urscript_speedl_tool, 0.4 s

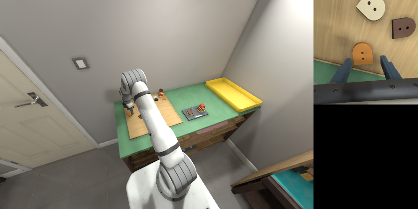R -246 723 639, 0 100 0, 66 0 -75, 62. Base. Head -25 45. Camera 1578, 0 71 71, 100 0 0

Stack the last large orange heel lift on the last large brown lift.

speedl(in_tool([-0.017, -0.012, 0.006, 0.00, 0.00, 0.00]), a=5)
rq_move(111)
set_base([0.000, 0.000, 0.000])
set_head([0.00, 0.00])
